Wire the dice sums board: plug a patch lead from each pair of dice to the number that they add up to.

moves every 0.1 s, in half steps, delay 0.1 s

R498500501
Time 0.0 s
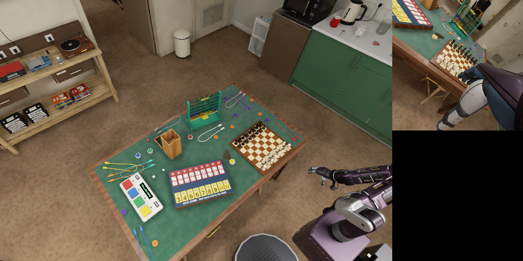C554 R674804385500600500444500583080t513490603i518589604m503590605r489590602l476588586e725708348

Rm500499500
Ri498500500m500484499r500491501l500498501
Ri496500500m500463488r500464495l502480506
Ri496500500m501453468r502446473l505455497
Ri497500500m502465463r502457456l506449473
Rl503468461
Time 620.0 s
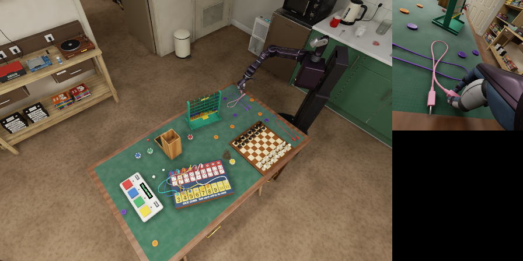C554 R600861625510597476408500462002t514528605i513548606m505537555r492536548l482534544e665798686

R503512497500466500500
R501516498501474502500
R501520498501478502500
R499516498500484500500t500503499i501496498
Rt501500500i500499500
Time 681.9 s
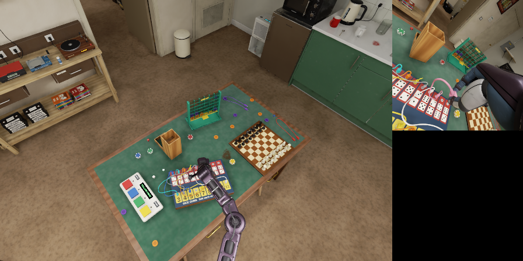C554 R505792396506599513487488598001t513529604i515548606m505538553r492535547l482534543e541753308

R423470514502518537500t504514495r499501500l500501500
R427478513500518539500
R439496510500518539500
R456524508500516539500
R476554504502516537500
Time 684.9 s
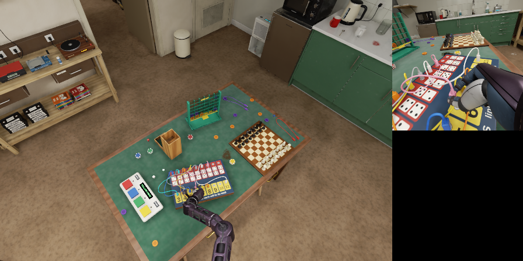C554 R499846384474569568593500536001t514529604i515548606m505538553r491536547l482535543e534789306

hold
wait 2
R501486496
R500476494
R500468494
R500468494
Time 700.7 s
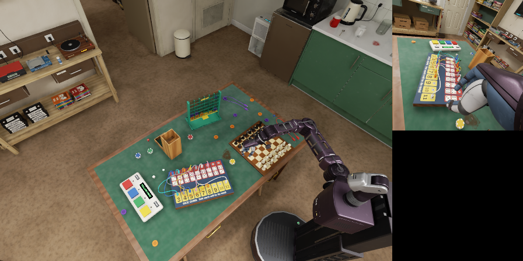C554 R576789415495594466401500516012t513522604i512557606m506536563r492533555l482533550e663763449

B455451528
B454448530
B452447530
B450445531
B450444532
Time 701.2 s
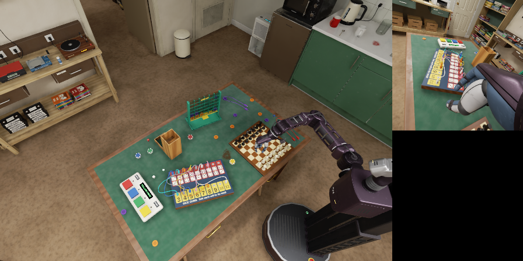C554 R596789422498594466400500505012t513522604i512557606m506536563r492533555l482533550e680763465

B449442533
B448442533
B447441534
B446439535
B447440534
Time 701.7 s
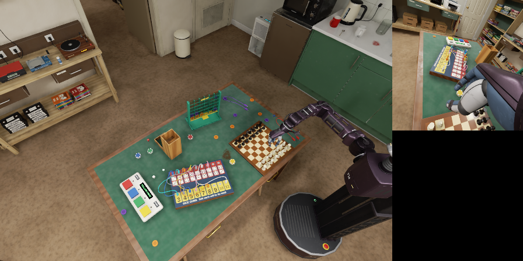C554 R619789433502594466400500494012t513522604i512557606m506536563r492533555l482533550e697763485

B447441533
B447441534
B447441534
B447441534
B448442533
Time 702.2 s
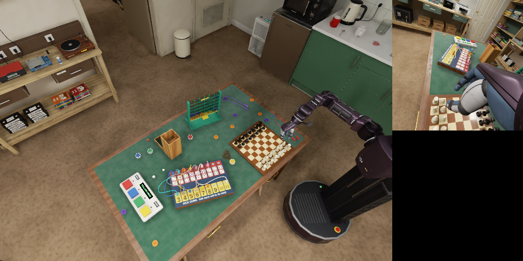C554 R641789446507594466402500482012t513522604i512557606m506536563r492533555l482533550e712763508

B449443532
B450445531
B452447530
B454448530
B455449529
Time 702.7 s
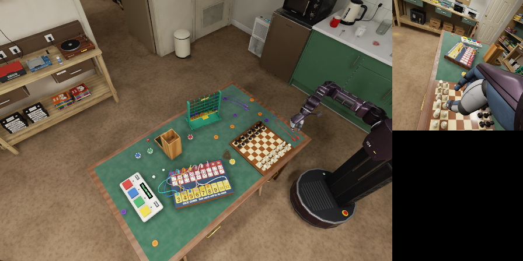C554 R660789463510594467404500471012t513522604i512557606m506536563r492533555l482533550e723763532

B456451528
B459455526
B461457525
B463460523
B466463521
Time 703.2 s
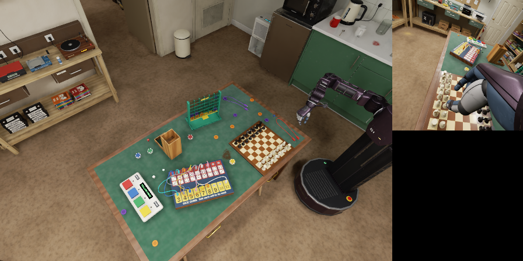C554 R675789477513594468408500461012t513522604i512557606m506536563r492533555l482533550e731763552

B469465520
B472469518
B474472516
B477475514
B480479512
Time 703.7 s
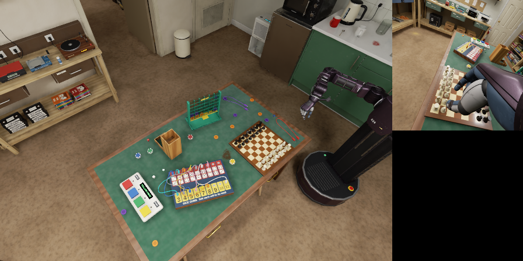C554 R685789490516594470411500455012t513522604i512557606m506536563r492533555l482533550e736763570

B483482511
B486485509
B490489507
B493493504
B496496502
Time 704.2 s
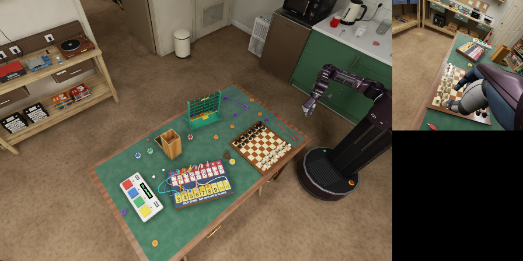C554 R689789495517594470412500452012t513522604i512557606m506536563r492533555l482533550e737763576

hold
hold
hold
B500499501
B499496502
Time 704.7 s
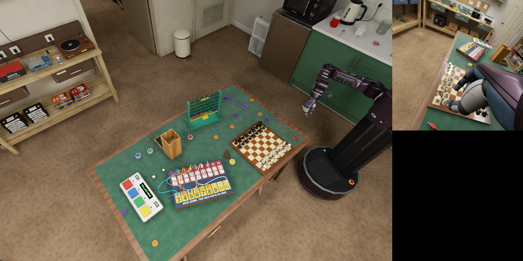C554 R689789495517594470412500452012t513522604i512557606m506536563r492533555l482533550e737763576

B498492505
B497488507
B496484510
B494480512
B494476515
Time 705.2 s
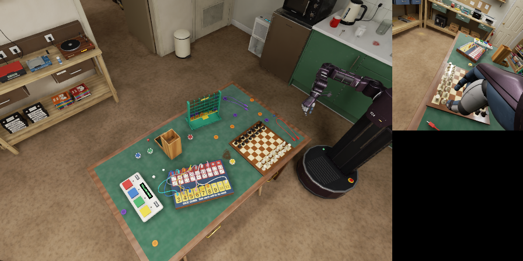C554 R689789498517594470414500450012t513522604i512557606m506536563r492533555l482533550e734763581

B493472518
B492469520
B491466521
B490462524
B490458526
